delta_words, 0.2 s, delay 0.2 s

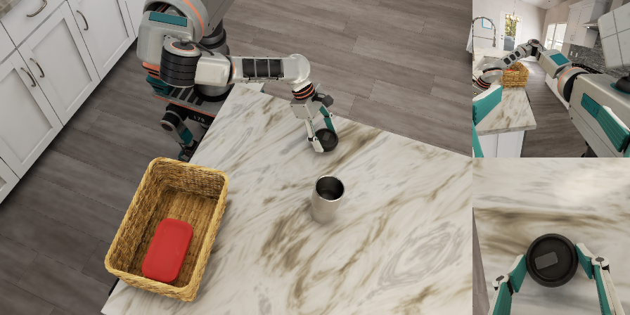R 251 1101 793, 43 86 -28, -55 0 -84, 80. L 226 762 1322, -72 7 -69, -69 0 72, 144. Camera 2049, -2 84 55, 100 3 0

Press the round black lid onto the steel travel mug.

R left 8 up 65 near 59 cw 8 close 10 L right 0
